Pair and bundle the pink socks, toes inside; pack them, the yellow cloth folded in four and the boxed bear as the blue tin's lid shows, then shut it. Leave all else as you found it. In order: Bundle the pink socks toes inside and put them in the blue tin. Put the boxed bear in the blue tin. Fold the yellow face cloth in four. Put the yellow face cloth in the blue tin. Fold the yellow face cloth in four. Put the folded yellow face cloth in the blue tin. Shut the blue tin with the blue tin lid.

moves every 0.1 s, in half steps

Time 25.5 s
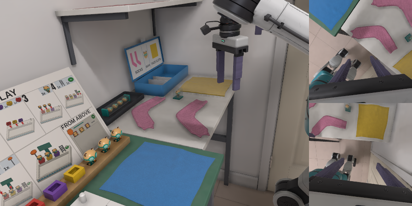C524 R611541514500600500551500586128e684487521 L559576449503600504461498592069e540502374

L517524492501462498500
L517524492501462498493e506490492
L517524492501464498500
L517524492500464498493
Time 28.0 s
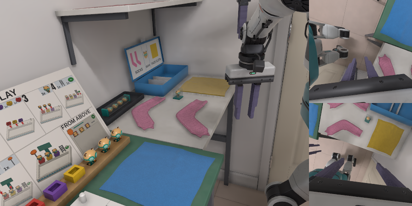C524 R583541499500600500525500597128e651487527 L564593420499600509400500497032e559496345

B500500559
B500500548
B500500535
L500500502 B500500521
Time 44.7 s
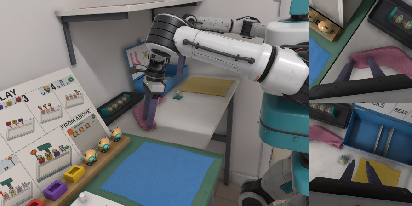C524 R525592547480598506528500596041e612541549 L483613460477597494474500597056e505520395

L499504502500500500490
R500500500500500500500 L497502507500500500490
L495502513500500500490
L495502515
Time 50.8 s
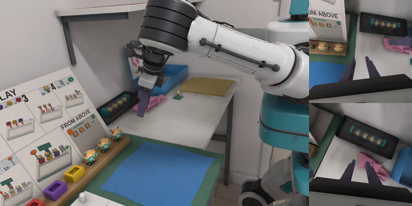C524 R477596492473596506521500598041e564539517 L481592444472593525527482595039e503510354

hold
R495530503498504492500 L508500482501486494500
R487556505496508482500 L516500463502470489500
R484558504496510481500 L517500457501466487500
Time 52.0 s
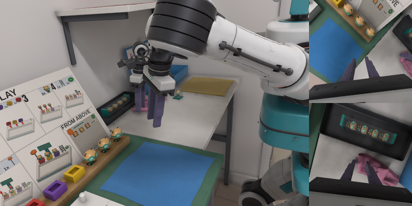C524 R474612494490599503529500596041e555545500 L492592421485598511458483589036e508509341

R502504510500500500473 L520500461499466488500
R503504512 L522500460499466488500
R503504512500502500460 L520498461501466485497
R502502508 L520498461501466485500e515502468
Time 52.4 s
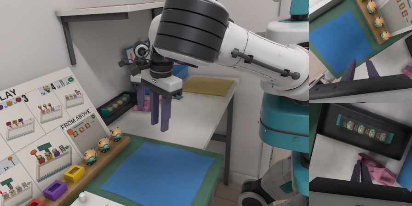C524 R475612496490599503530500596005e556546502 L496591412492599509435488575036e510511334

R504502507 L518500463499468488500
L513500478498480492500
R501504504
hold
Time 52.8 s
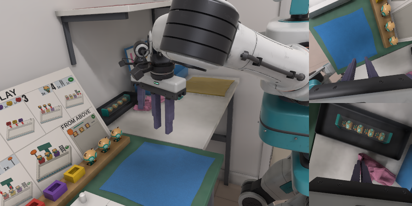C524 R475612497490599503530500596005e556546503 L498591408496600508426492566033e512511330

hold
hold
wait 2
R500500498504500499511
R499496494506500499527
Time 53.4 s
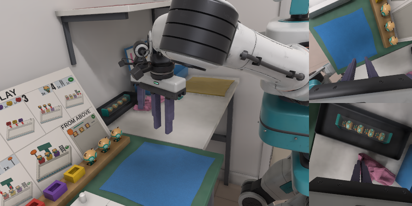C524 R475612496491599505530498596005e556545502 L498591408496600507426492566033e512511330

R498494492508500498500
R498492492508500498540
R498490492506500499540
R497492495506500499522
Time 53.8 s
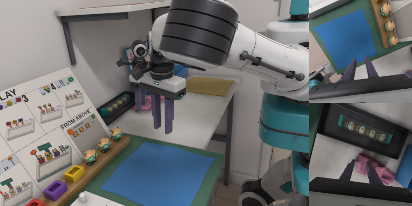C524 R475610495492599510530493595045e555544499 L498591408496600507426492566033e512511330

R497502497
R500512498
R500518500
R500516500
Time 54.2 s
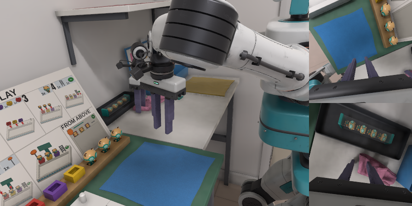C524 R474613495492599511529492595048e554545497 L498591408496600507426492566033e512511330

R500510500
R501506504500500500484
R502504508
R505504511500500500468
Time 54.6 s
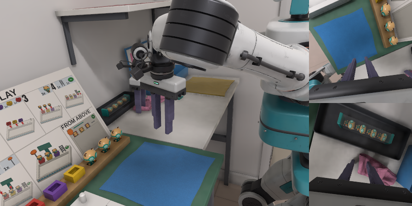C524 R475613495492599511529491595048e554545497 L498591408496600507426492566033e512511330

R505504513
R505504511500500498460
R504506509
R504508509
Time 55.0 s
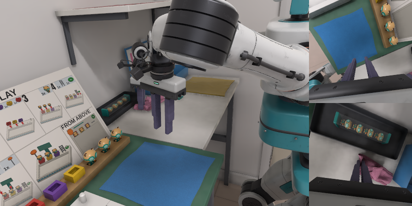C524 R475613498492599512529491595006e555545499 L498591408496600508426492566033e512511330

hold
hold
hold
R491500469494500501500
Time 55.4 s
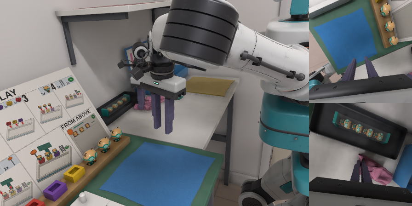C524 R475613498492599511529491595006e555545500 L498591408496600507426492566033e512511330

R481492437488500503500
R481478426489504505500
R487464443491510504500
R506448482492518502500
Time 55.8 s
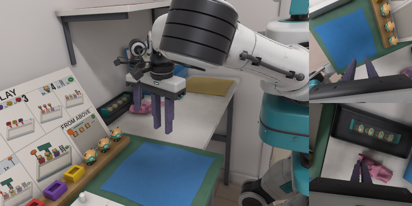C524 R472607485490599504534499594006e553543493 L498591408496600507426492566033e512511330

R525440519496526501500
R539450544498530500500 L500500500
R547468553498532499500
R549494554498532499500
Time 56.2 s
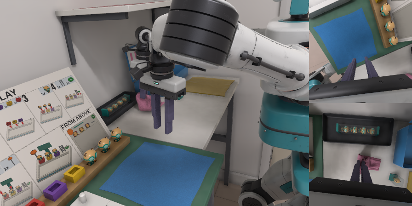C524 R481597494490599506555501584006e559538508 L498591408496600508426492566033e512511330

R547516551500530498500
R536530541500526498500
R523534528500522498500
R514536517500518500500
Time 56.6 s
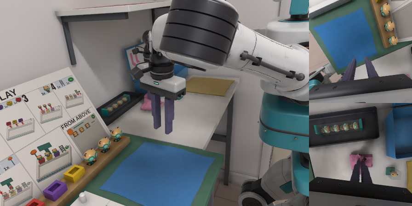C524 R488604502492599507570500572006e565541518 L498591408496600507426492566033e512511330

R511532512500514500510
R508518508500508500507
R508506508500504500519
R508502506
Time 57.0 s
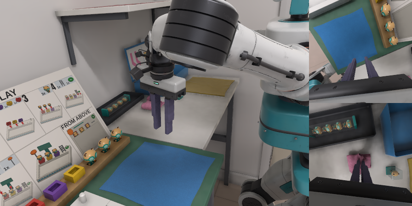C524 R490607504493599507573500568011e567544520 L498591408496600507426492566033e512511330

R508500506500500500532
R508500506
R510498510500500500520
R521484522
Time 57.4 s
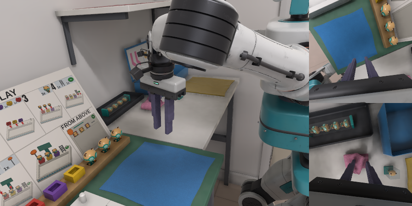C524 R492607506492599507573500568041e568544523 L498591408496600507426492566033e512511330

R532466532500500500513
R521446518
R498436499502498501537
R478452483510492508500
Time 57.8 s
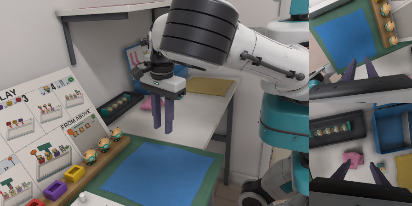C524 R494595509490599509572501569086e572539526 L498591408496600507426492566033e512511330

R467474475516486515540
R462488470519484518537
R462492470516486517500
R475498481509492510500
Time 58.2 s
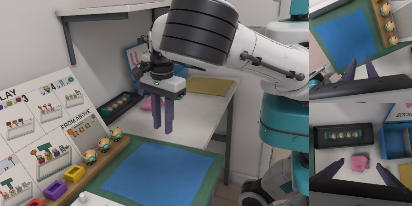C524 R487593502477595519564500576128e569536523 L498591408496600507426492566033e512511330

hold
R500500500500500502500
hold
hold
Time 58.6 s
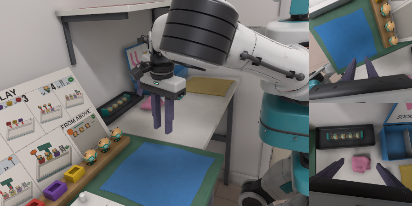C524 R486593502476595520564500577128e569536523 L498591408496600507426492566033e512511330

R502532501 L509500484501486494500
R506562501 L517498467502470489500e508530465
R506566501 L520498461501466487500e512536456
R506554499 L520500463499468488500
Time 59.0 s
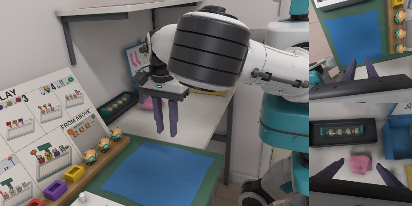C524 R487604502476595520564500577128e570541524 L502591401502600508413498550033e514516323

R504546499 L513500478500480492500
R504538499 L504500493
R504530501
R502524501
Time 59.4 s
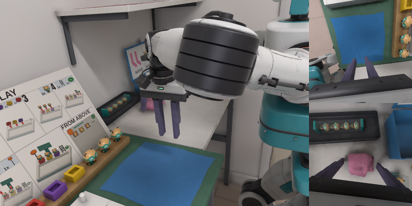C524 R488612502476595520564500577128e570545525 L503591399504600508411500545033e515517320

R500514500
hold
hold
R502500500500500500460
R502500500500500500460
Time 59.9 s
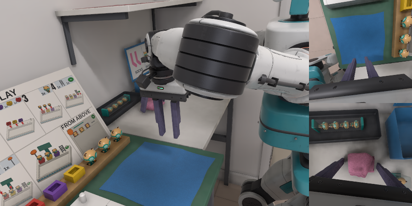C524 R488613502476595520564500577128e571546525 L503591399504600508411500545033e515517320

R500500500500500500460
hold
R500500500500500500460
R500500500500500500460
